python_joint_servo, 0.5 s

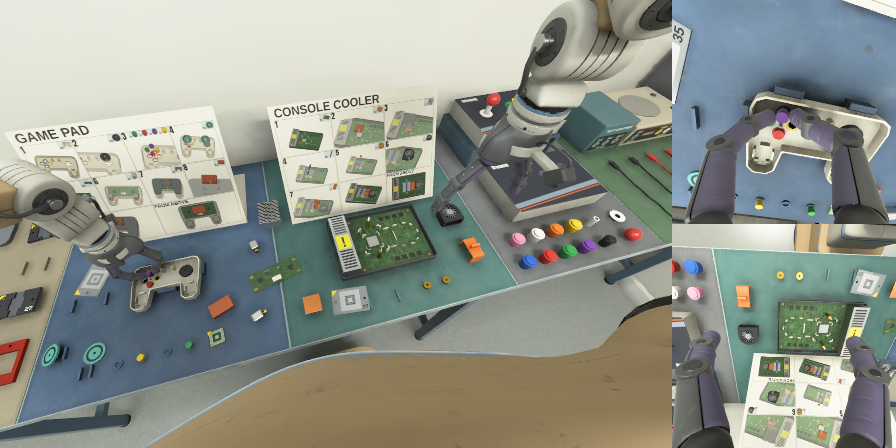R joints -36 136 40 129 -61 22 75, 307 -326 270, 0 0 -100, 0 100 0, 126, tips 0 -74 146, 0 74 147. L joints 85 31 -124 66 -54 9 -125, 445 353 27, 0 0 -100, 26 -97 0, 13, tips 0 13 146, 0 -16 147. Torso joints 631. Base. Camera 85 -18 628, 53 -14 -84, -25 -97 0
right.servo_j([-0.637, 2.374, 0.691, 2.260, -1.064, 0.387, 1.305])
right.gripper.move(0.126)
right.move_thumb(0.000, -0.074, 0.146)
right.move_index(0.000, 0.074, 0.147)
left.servo_j([1.475, 0.542, -2.157, 1.154, -0.944, 0.158, -2.185])
left.gripper.move(0.013)
left.move_thumb(0.000, 0.013, 0.146)
left.move_index(0.000, -0.016, 0.147)
torso.move(0.631)
base.move(0.000, 0.000, 0.000)

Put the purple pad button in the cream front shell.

right.servo_j([-0.636, 2.373, 0.691, 2.261, -1.064, 0.387, 1.306])
left.servo_j([1.515, 0.573, -2.142, 1.222, -0.980, 0.142, -2.150])
left.gripper.move(0.016)
left.move_thumb(0.000, 0.016, 0.146)
left.move_index(0.000, -0.016, 0.146)
